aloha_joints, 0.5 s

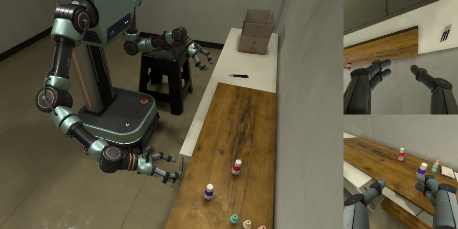R joints -1 48 69 124 -41 -9, 576 -486 518, 83 42 -37, 50 -84 18, 62, tips 0 -40 146, 12 39 147, -12 39 147. L joints -7 -3 124 10 -64 -114, 541 188 572, 79 -17 -58, 31 94 14, 41, tips 0 30 145, 12 -29 147, -12 -29 147. Torso joints 366. Camera 734 -951 1240, -25 69 -68, 94 34 0
[-0.128, -0.048, 2.167, 0.169, -1.114, -1.988, 0.33, 0.000, 0.030, 0.145, 0.012, -0.029, 0.147, -0.012, -0.029, 0.147, -0.009, 0.844, 1.202, 2.164, -0.717, -0.154, 0.49, 0.000, -0.040, 0.146, 0.012, 0.039, 0.147, -0.012, 0.039, 0.147, 0.366]

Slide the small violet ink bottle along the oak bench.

[0.322, -0.101, 1.880, 0.175, -1.472, -2.716, 0.33, 0.000, 0.030, 0.145, 0.012, -0.029, 0.147, -0.012, -0.029, 0.147, 0.091, 0.707, 1.134, 2.291, -0.413, -0.126, 0.49, 0.000, -0.040, 0.146, 0.012, 0.039, 0.146, -0.012, 0.039, 0.146, 0.366]
